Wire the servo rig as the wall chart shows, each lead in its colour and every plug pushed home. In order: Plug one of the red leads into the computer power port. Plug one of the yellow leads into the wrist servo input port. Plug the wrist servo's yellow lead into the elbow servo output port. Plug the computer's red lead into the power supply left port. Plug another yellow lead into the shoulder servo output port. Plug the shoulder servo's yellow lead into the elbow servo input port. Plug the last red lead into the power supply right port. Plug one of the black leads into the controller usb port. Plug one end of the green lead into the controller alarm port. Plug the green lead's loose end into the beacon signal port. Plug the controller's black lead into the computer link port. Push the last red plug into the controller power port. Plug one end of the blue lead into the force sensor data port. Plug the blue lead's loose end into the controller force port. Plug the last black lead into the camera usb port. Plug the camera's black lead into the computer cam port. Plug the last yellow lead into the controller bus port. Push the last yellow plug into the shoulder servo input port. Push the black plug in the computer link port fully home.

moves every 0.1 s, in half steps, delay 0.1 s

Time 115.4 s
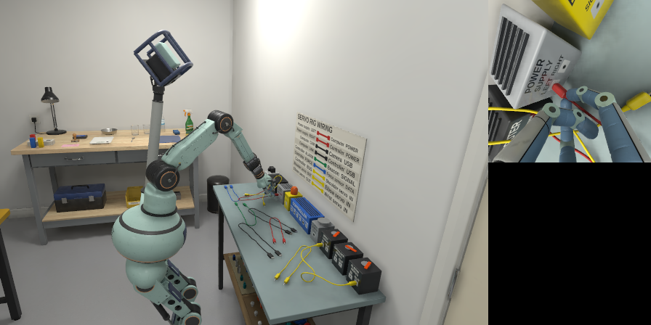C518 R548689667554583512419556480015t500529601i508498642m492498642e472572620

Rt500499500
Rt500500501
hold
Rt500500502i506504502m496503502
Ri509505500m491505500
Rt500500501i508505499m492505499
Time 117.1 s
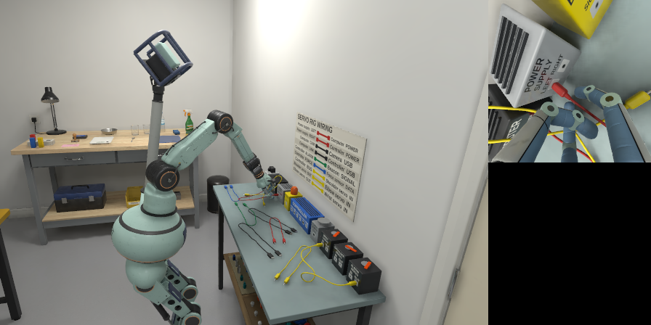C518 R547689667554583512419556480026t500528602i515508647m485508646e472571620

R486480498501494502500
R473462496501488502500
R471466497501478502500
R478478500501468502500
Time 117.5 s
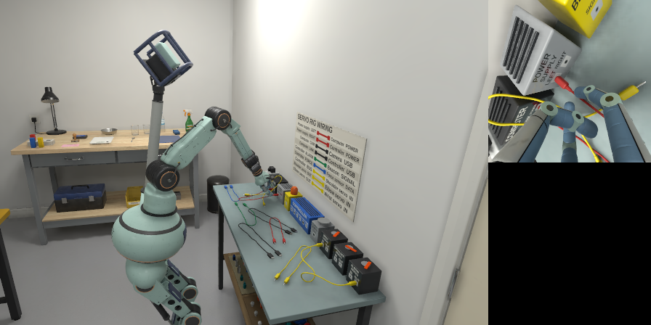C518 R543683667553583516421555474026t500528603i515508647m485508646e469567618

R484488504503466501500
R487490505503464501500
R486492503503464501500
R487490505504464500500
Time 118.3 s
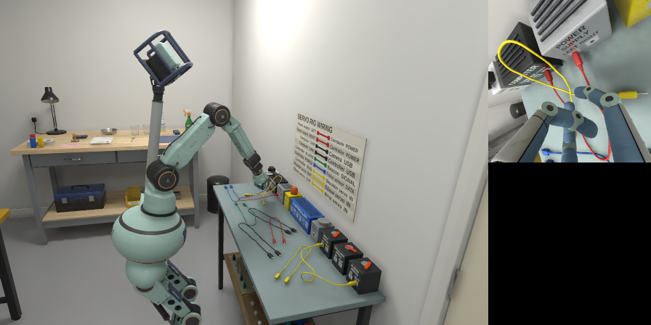C518 R536679669535583544444556439026t500528603i515508647m485508646e469561609

R488492504504464500500
R489494506504464500500
R489496506504464500500
R491498505504464500500
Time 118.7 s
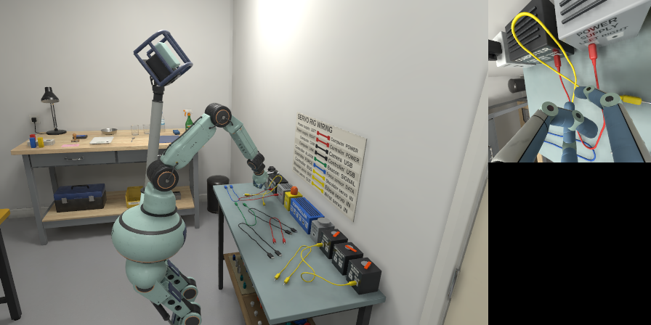C518 R533677671522581555463559428026t500528603i515508647m485508646e471561606

R491500505504464500500
R491502505504462500500
R491500505504464500500
R491502505504464498500
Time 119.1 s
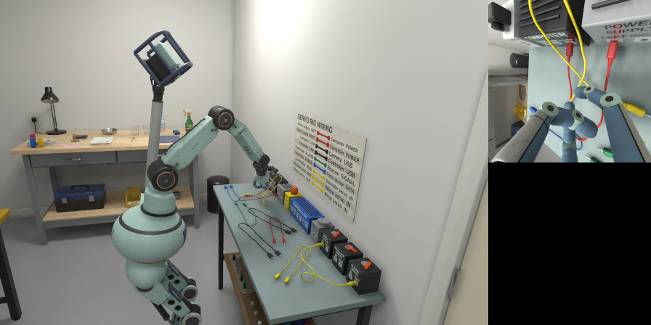C518 R531677672506579561484561422026t500528603i515508647m485508646e474564605

R493504504504464498500
R493504504504464500500
R493506504504464500500
R493506504504464498500
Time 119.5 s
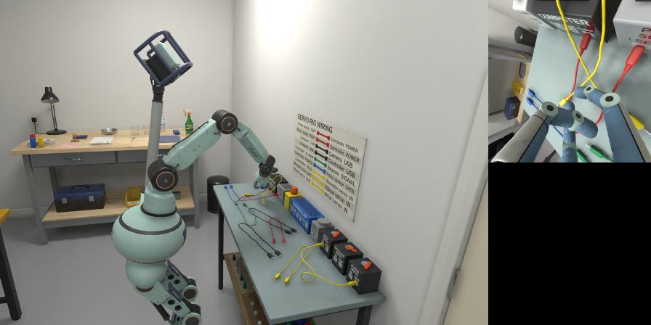C518 R528678673489577562507563423026t500528603i515508647m485508646e478568605

R493506504504464498500
R494506505504464498500
R494508505502464499500
R493508504502464499500
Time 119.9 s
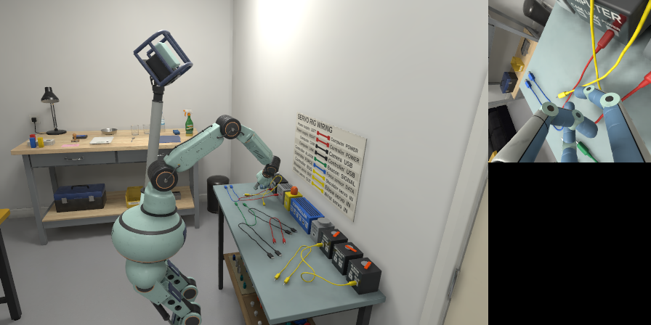C518 R526679674474576559528565429026t500528603i515508647m485508646e483575606

R493510504501464497500
R494510505501464497500
R496508505501464497500
R494510505501464497500
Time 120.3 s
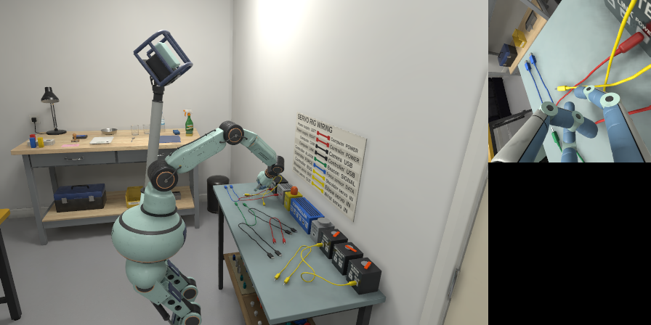C518 R525681675460577550548564440026t500528603i515508647m485508646e486583609

R494510505501466497500
R494510505501464497500
R494510505499464498500
R495512507499464498500
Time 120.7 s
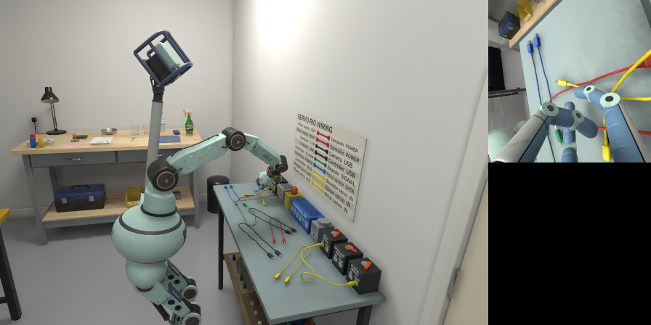C518 R523683675449577538564563456026t500528603i515508647m485508646e488591614

R494512505498464496500
R494512505496466497500
R494512505496468497500
R494512505496470497500
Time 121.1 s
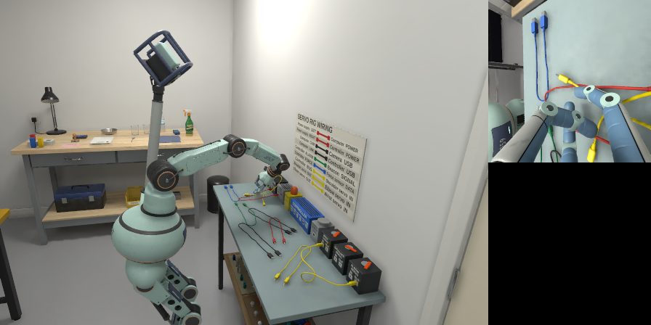C518 R522686676443579521575561473026t500528603i515508647m485508646e489602619

R495508503497478499500
R496506502499486498500
hold
hold
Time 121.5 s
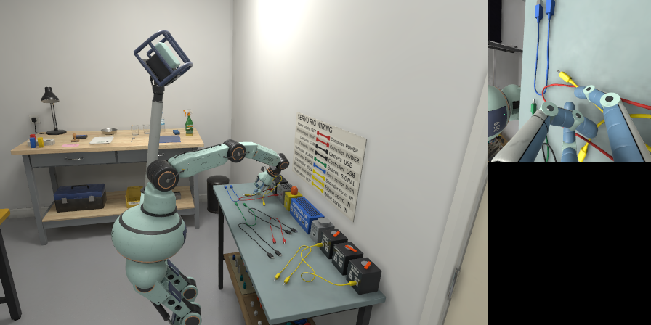C518 R521687677442580512579560484026t500528603i515508647m485508646e489609623

hold
hold
R481500510500498500500
R458500520499494498500
R450504522500494496500
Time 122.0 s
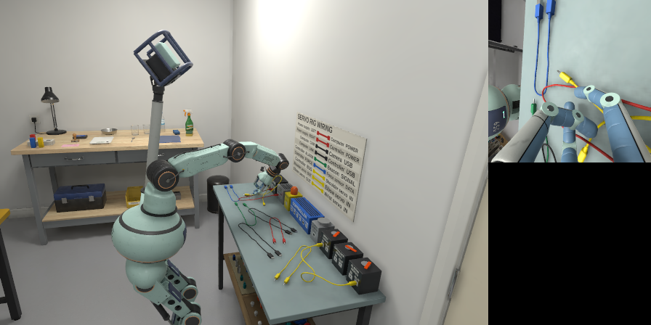C518 R519687677441580512579560485026t500528603i515508647m485508646e488608624

R455508521500494496500
R472516515
R489524506
R498522501
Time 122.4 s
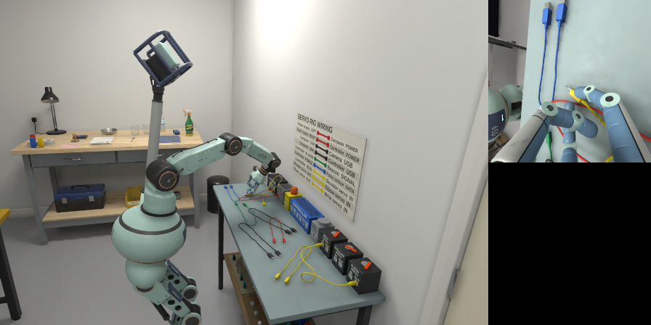C518 R510689681443582509581558488026t500528603i515508647m485508646e484602627

R500516500
R500508500
hold
hold
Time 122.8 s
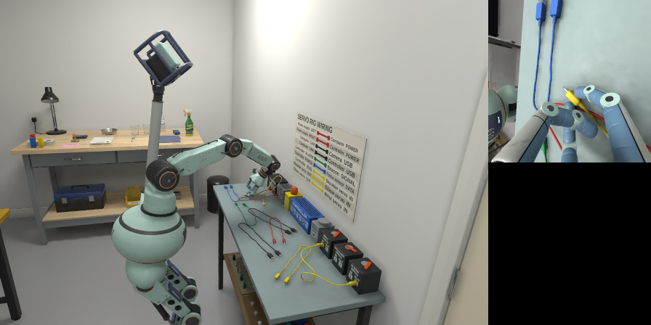C518 R510693682443582509581558488026t500528603i515508647m485508646e484604628

hold
Ri492496500m510495499
Ri483491490m517491490
Ri482491490m517491490
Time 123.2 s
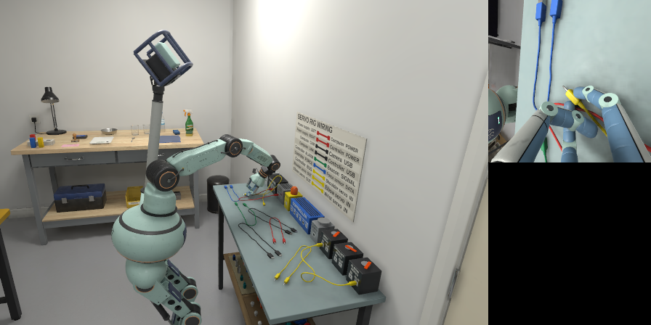C518 R510693682443582509581558488022t500528603i513506648m488506647e484604628

Ri482493490m517493490
Ri483498492m517498492
Ri483499493
Rt500500498
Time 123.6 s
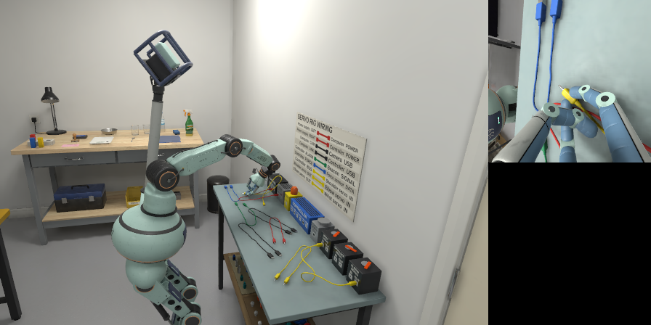C518 R510693682443582509581558488019t500528603i512501645m489501644e484604628

hold
hold
R509472495500506500500
R519442490501516502500
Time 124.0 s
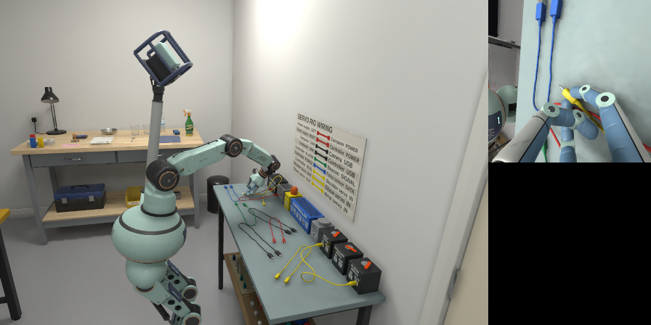C518 R510692681443582509581558487019t500528601i513502646m489501644e484604628

R531430482501526502500
R541428479499532503500
R543422478500536504500
R537418481502536504500
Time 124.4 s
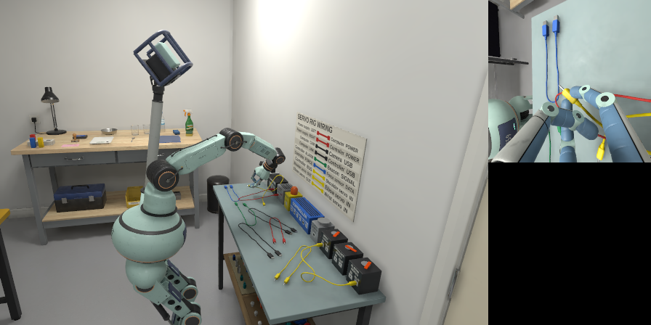C518 R517677678445581521575559471019t500528601i513502646m489501644e485594621

R530408484502536504500
R524398490503536505500
R515396494505532506500
R508394498505530506500
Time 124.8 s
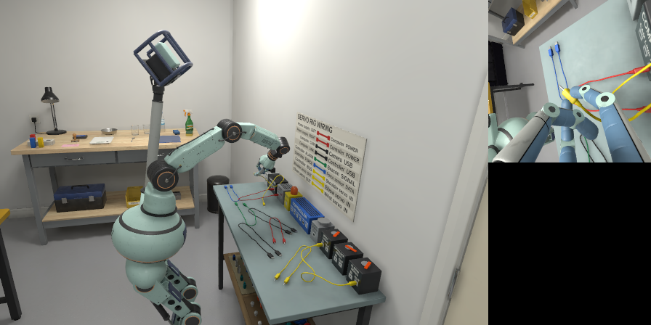C518 R524656675451579537563562453019t500528601i513502646m489501644e484581612

R503394501505528506500
R499392503507526505500
R499392503507526505500
R497392504507526505500
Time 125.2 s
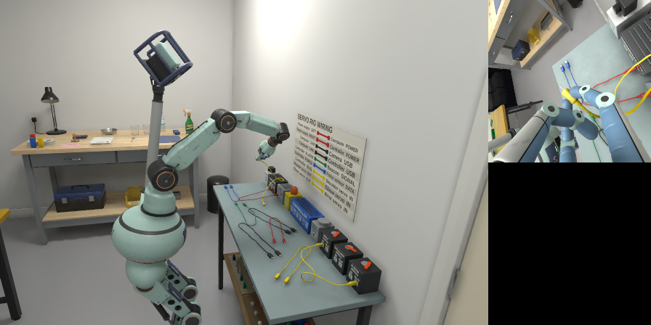C518 R525632676457575551549567444019t500528601i513502646m489501644e477567606

R498394505510524506500
R498394505512522505500
R497394504512520505500
R497394504513520504500
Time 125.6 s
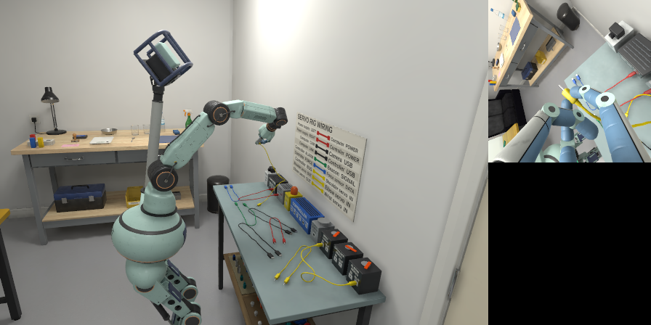C518 R524608678465569563536572441019t500528601i513502646m489501644e470557600

R498394505514520506500
R498394505514520506500
R497394504514518506500
R496396505516516505500
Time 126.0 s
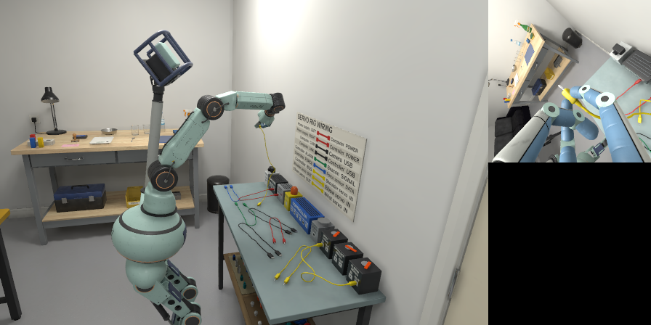C518 R524584679473561575524579444019t500528601i513502646m489501644e463551596

R498400505516514505500
R498408505515512503500
R497420504513510504500
R496436502511508503500
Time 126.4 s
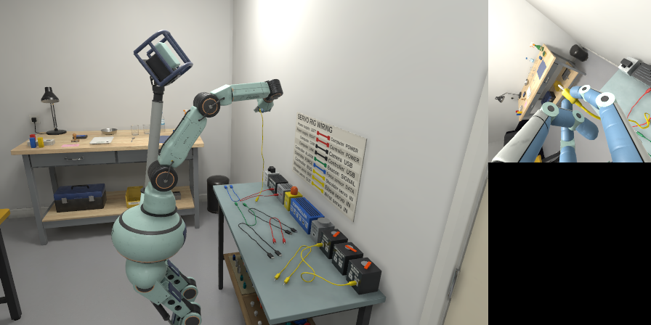C518 R524562680480551584516586452019t500528601i513502646m489501644e459548593

R499456503508506503500
R501472502507504501500
R501478502
R500482500504502500500
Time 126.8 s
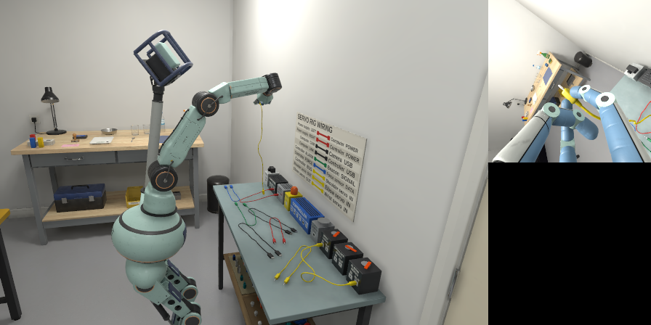C518 R524553681483546587513589456019t500528601i513502646m489501644e458547592

R500490500
R500496500
hold
hold
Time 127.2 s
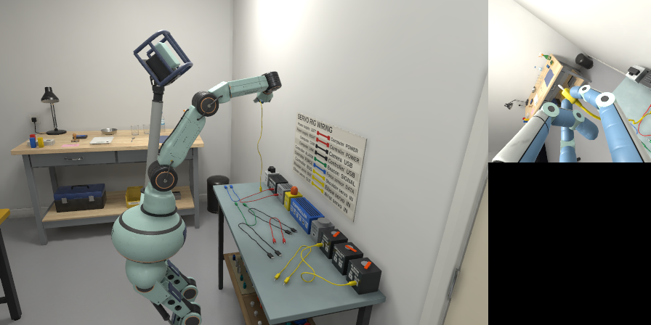C518 R524551681483545588513589457019t500528601i513502646m489501644e458546592

hold
hold
hold
hold
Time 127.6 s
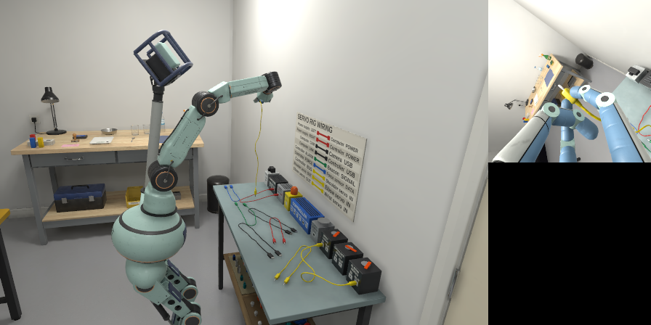C518 R524551681483545588513589457019t500528601i513502646m489501644e458546592

hold
hold
hold
hold
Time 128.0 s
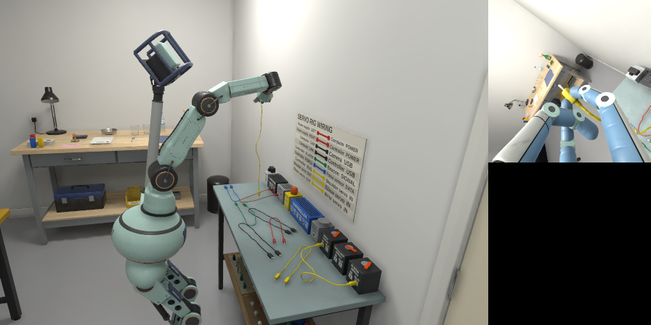C518 R524551681483545588513589457019t500528601i513502646m489501644e458546592

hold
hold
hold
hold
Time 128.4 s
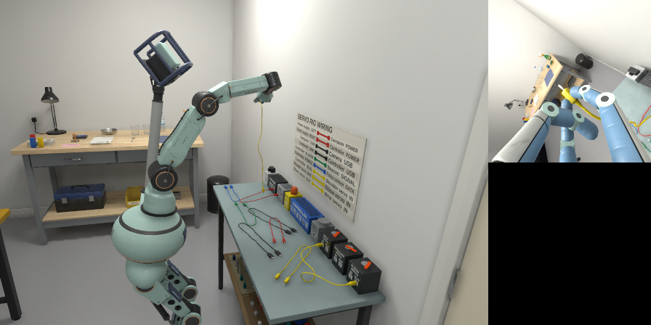C518 R524551681483545588513589457019t500528601i513502646m489501644e458546592

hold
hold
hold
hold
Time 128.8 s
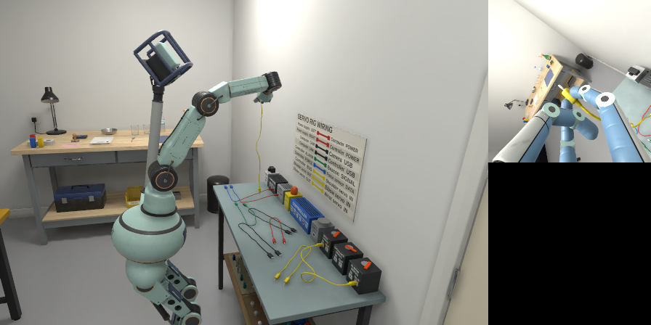C518 R524551681483545588513589457019t500528601i513502646m489501644e458546592

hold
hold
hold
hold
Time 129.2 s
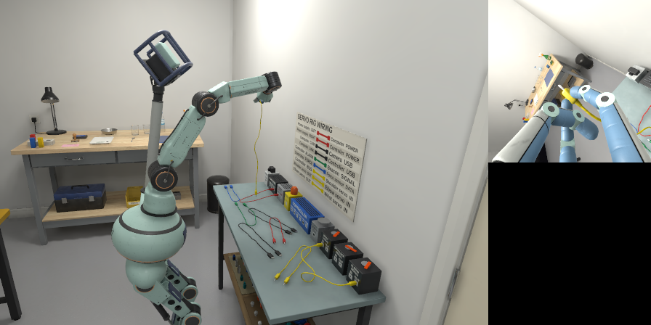C518 R524551681483545588513589457019t500528601i513502646m489501644e458546592

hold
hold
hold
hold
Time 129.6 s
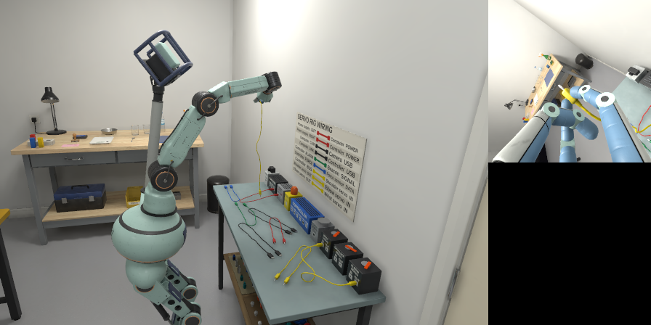C518 R524551681483545588513589457019t500528601i513502646m489501644e458546592

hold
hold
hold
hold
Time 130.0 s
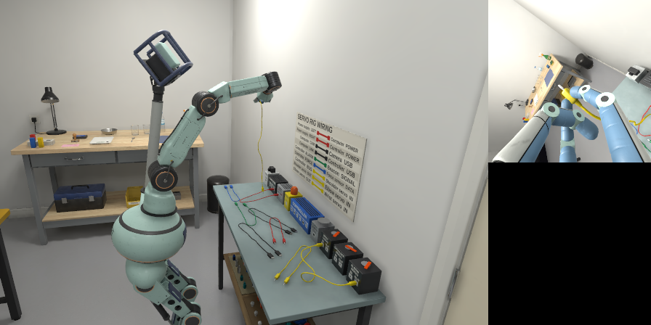C518 R524551681483545588513589457019t500528601i513502646m489501644e458546592

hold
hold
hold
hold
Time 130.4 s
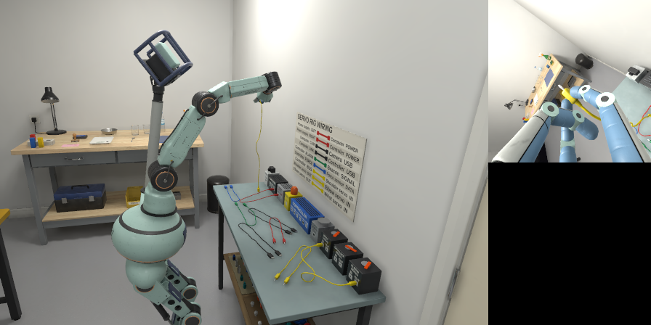C518 R524551681483545588513589457019t500528601i513502646m489501644e458546592

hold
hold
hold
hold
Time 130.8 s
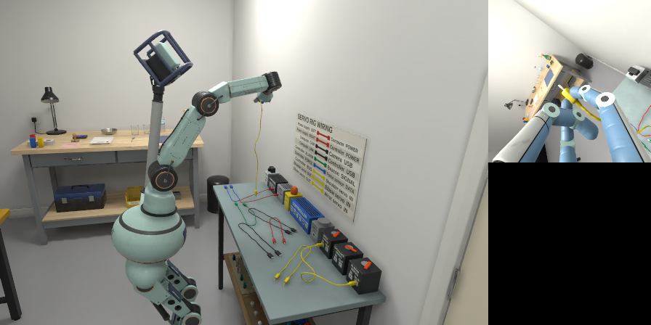C518 R524551681483545588513589457019t500528601i513502646m489501644e458546592

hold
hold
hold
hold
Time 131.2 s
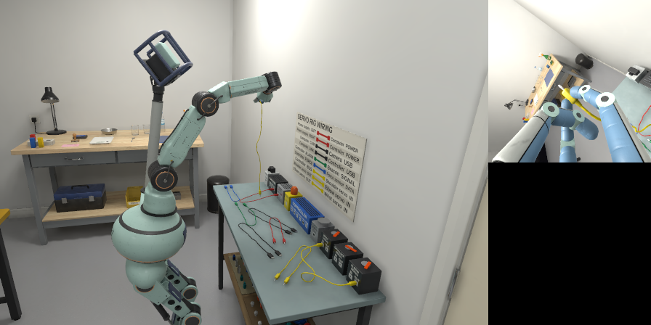C518 R524551681483545588513589457019t500528601i513502646m489501644e458546592

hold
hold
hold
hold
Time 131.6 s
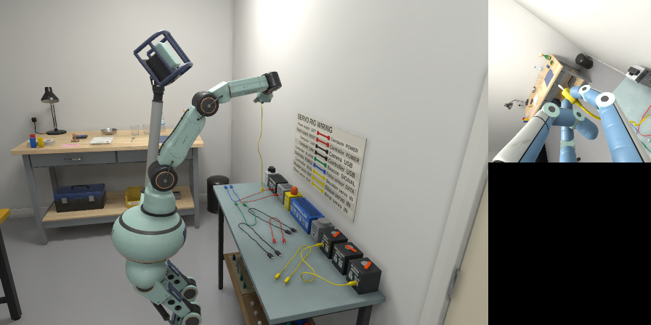C518 R524551681483545588513589457019t500528601i513502646m489501644e458546592

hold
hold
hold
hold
